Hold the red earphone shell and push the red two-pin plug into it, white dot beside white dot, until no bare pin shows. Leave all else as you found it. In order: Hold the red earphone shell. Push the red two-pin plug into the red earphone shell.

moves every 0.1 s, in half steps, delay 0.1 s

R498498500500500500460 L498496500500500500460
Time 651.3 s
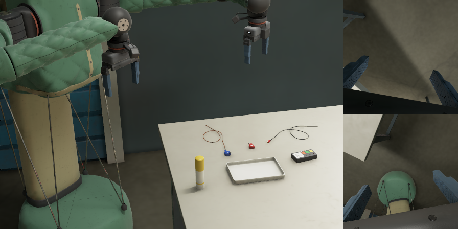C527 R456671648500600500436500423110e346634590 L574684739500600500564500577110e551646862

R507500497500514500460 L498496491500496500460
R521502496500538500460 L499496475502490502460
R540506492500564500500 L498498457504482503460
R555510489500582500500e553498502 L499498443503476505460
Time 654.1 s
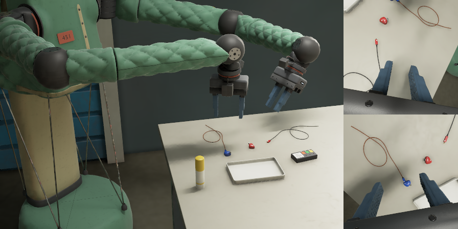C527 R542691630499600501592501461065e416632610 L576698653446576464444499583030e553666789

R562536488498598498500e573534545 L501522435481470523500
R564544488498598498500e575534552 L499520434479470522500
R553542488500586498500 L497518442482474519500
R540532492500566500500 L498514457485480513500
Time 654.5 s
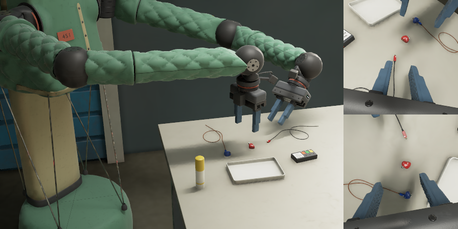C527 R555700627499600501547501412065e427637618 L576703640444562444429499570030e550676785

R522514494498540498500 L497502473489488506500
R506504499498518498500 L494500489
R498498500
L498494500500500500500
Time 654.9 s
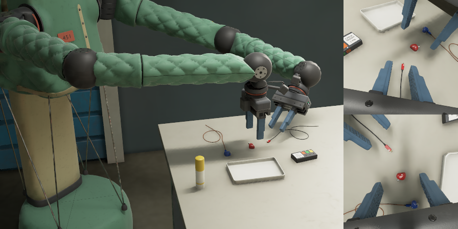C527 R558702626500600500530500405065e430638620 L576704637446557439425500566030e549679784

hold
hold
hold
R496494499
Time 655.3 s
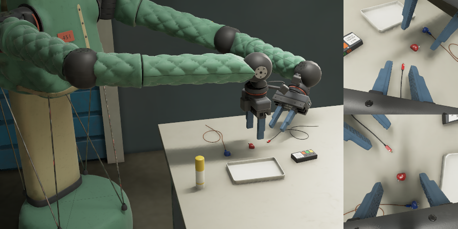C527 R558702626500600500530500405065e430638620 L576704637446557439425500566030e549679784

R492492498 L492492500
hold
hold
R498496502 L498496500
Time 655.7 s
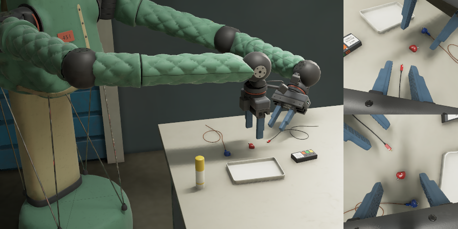C527 R558702626500600500530500405065e430637619 L576704637446557439425500566030e549679784

hold
R496496499500500500471
R492506498
R488520498
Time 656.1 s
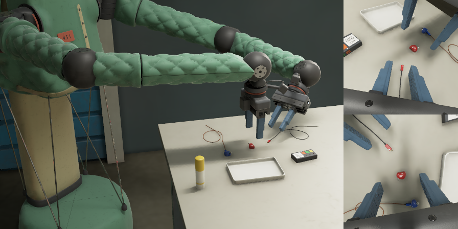C527 R557702626500600500530500405051e430638619 L576704636446557439425500566030e549679784

R484538497
R483546495500502500500
R484546497
R490536498
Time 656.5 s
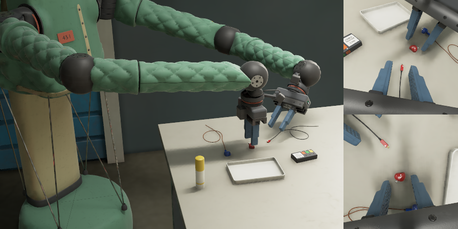C527 R555710625500600500529500404036e428641618 L576704636446557439425500566030e549679784

R496522499
R498514500
R498506502
hold
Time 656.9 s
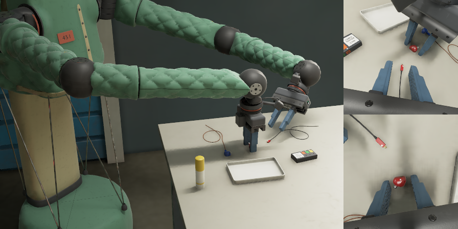C527 R555715625500600500529500404036e428644617 L576703637446557439425500566030e549679784

hold
R496498499500498500500
R496494501500496500464
hold
R496492501
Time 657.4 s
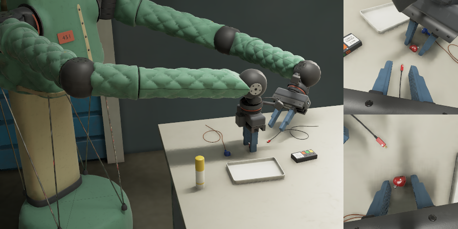C527 R554715625500600500531500405036e428644617 L576704636445557439425500566030e549679784

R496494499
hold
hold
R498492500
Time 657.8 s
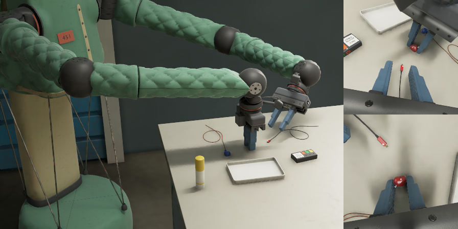C527 R554714625500600500531500405022e428644617 L576704637446557439425500566030e549679784

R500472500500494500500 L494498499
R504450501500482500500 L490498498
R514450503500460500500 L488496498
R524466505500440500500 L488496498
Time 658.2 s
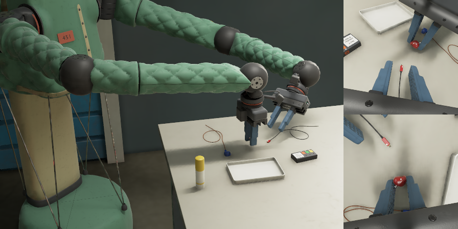C527 R556707625500600500544500410022e429640618 L575704636446557439425500566030e549679784

R531492506500428500500 L486498497
R530512504500432500500 L486500497
R520532502500452500500 L488498498
R508540502498472500500 L490496498
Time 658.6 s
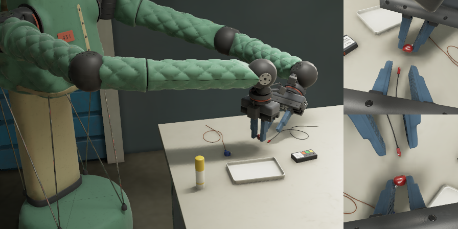C527 R562709626499600500578501438022e435643623 L573704636446557439425500566030e549680785

R500528500 L492496498
R498508500500496498500
hold
hold
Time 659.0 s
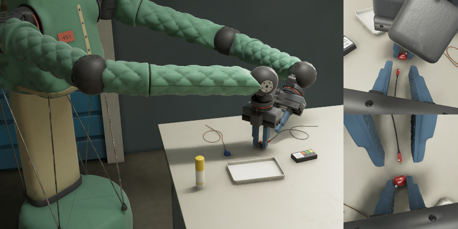C527 R563713626500600500582500442021e435645624 L572704635446557439425500566030e549680785

hold
hold
R496500501 L493504496500500498488
R496500501 L489512492
R496500499 L488524489
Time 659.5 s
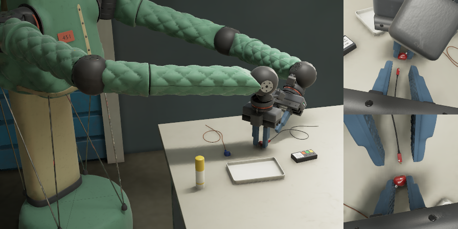C527 R563714626500600500582500442021e435645624 L572705635446558439425500566020e548680784

R498500500 L491530492e486514471
R498504500 L495528497e487514475
R498502502 L496520499e489512475
R496502501 L496514499e489512475
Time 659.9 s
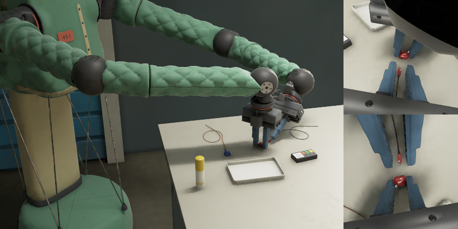C527 R563714626500600500582500442021e436645624 L571710634446558439425500566018e547682783

L498508500e489510475
Le491506476
L498504500
L498504500500500500500
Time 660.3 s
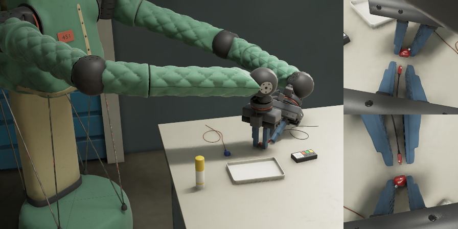C527 R563714626500600500582500442021e435645624 L570713634446557439425500566018e547683783

hold
hold
L498502500
L498500500500500498482
hold
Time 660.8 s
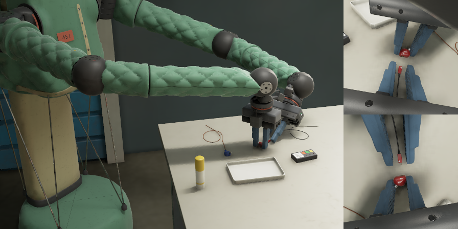C527 R563714626500600500582500442021e436645624 L570713634445557438425500566018e547684783

hold
L498498498
L496498497
L487496491500498498500
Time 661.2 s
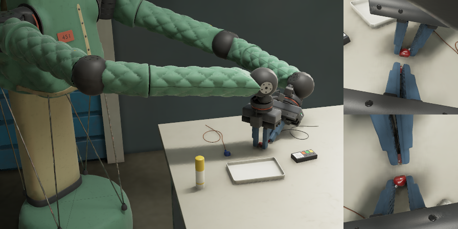C527 R563714626500600500582500442021e436645624 L571713634446557439425500566005e547683783

L481494484
L484494487
L493494495
hold
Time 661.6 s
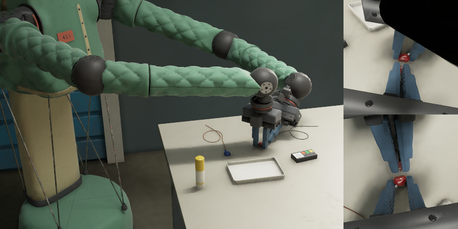C527 R563714626500600500582500442021e436645624 L568712631446558438425501566005e547683782

hold
L494494499500496500500
L491492496500494500500
hold
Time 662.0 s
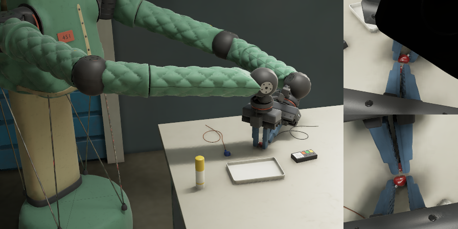C527 R563714626500600500582500442021e435645624 L568712631448558437423501564005e547684783

hold
L498496500
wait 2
L496496499
L495496497
L495498495
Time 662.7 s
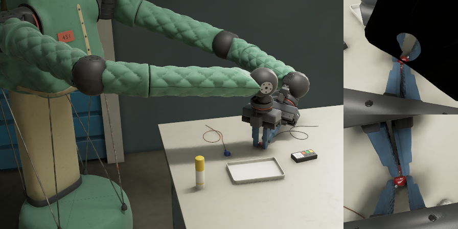C527 R563714626500600500582500442021e435645624 L567712631448557437423501564005e547684783

L495498495
hold
hold
L494498499
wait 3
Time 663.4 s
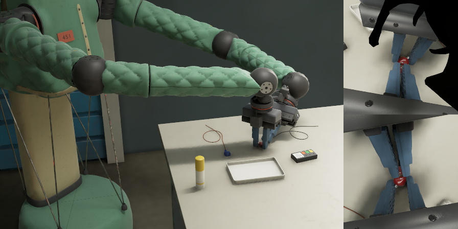C527 R563714626500600500582500442021e435645624 L567712630448558437423501564005e547684783

hold
L495494497
hold
hold
L494496499
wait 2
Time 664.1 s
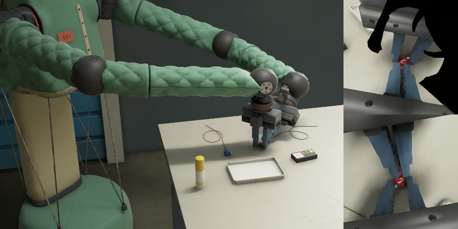C527 R563714626500600500582500442021e435645624 L567712630448558437423501564005e547684783

L496498497
L496500497
L495502497
hold
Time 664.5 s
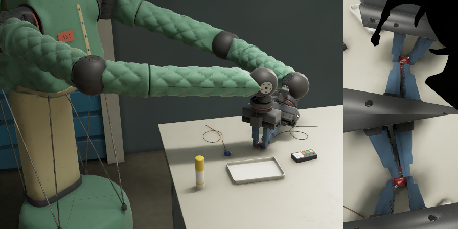C527 R563714626500600500582500442021e435645624 L567712630448557437423501564005e547684782

L496496499
L498494502
L498492500
hold
hold
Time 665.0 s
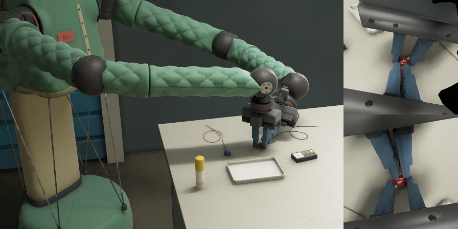C527 R563714626500600500582500442021e435645624 L567712630448558437423500564005e547684782

L496496501
hold
hold
L494496499
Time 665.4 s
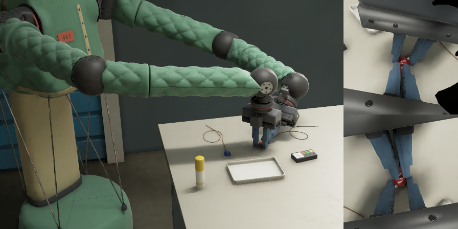C527 R563714626500600500582500442021e435645624 L567712630448558437423501564005e547684783

R498502502 L493496496
L493496495
R499502504 L491496492
R501502506 L489496492
R503502507 L487496491
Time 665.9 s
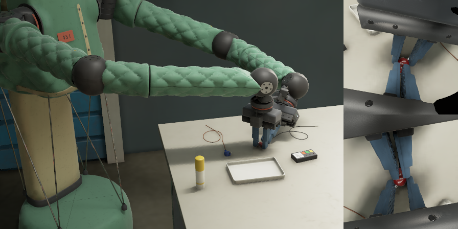C527 R563714626500600500581500442021e436645624 L567712630448558437423501564005e547684782

R504502509 L488496489
hold
R504502511500500498500
L485496491
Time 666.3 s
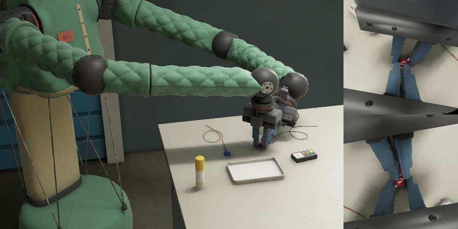C527 R563714626499600499581500442021e436645625 L567712629449558437423501564005e547683782

hold
hold
R500502508 L489496494
R499500506 L492496498
R497500504 L494496501
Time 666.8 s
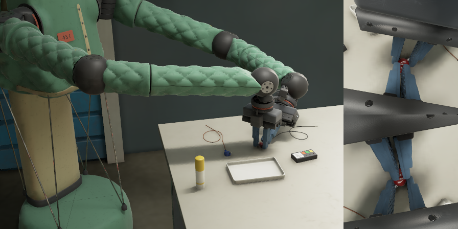C527 R563714626499600499581500442021e436645624 L567712629449558437423501563005e547684782

R495500503 L496496501
hold
hold
R498500502502500500517 L496496501500500500520
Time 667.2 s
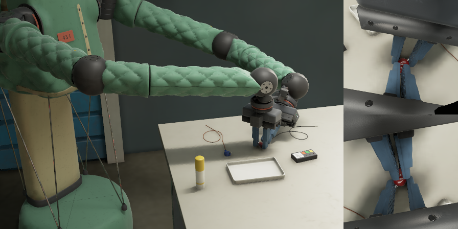C527 R563714626500600499581500442021e435645624 L567712629448558437423501564005e546684782

hold
L498496500
R496496501
hold
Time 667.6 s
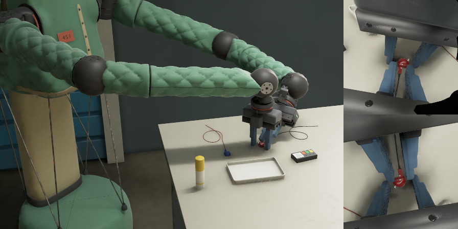C527 R563715626500600500581500442039e436645624 L567712629448558437423501564025e546684782

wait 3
R496494499 L496494501
R496488499 L496488501e496492479
R498480500 L500480502
R498464500 L506470509
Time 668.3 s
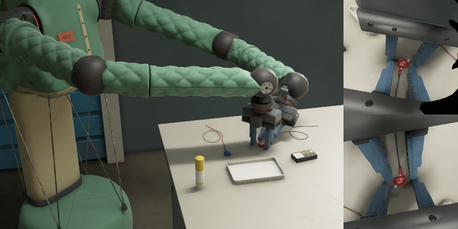C527 R563714626500600500581500442038e435644624 L566711629448558437423501564025e547682783

R496448499 L512462521
R491430492 L524450533
R486418487 L531442541
R485426485 L527450536
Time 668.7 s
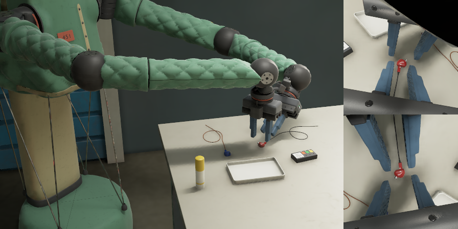C527 R562703625500600500581500442038e434638623 L571703634448557437423501564025e549679787

R488446487 L519464526
R493472493 L507482514
L501492504
hold
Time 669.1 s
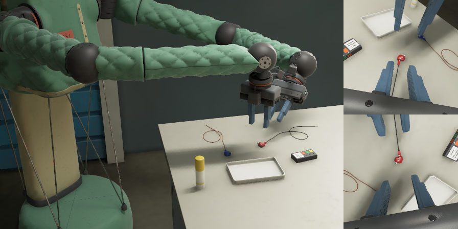C527 R561693623500600500581500442038e433635622 L574697639448558437423501564025e550677789

hold
hold
hold
R496496501
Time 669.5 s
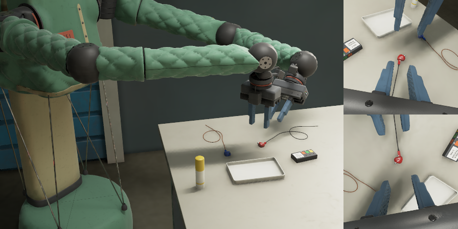C527 R561694623500600500581500442038e433635622 L575697639448557437423501564025e550677790

R496496501
hold
hold
hold
